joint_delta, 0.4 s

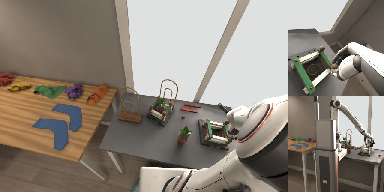R joints 43 -3 138 -65 26 77, 360 -354 142, 0 0 -100, 25 -97 0, 21, tips 21 46 177, 34 87 178, 9 89 178, -14 57 94, -31 56 84. Torso joints 502. Base. Camera 22 159 792, 71 3 -70, 4 -100 0

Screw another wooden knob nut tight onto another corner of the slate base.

R466520478477596581482t501510497i499494498m500495498r500501498l500500499 B500500500
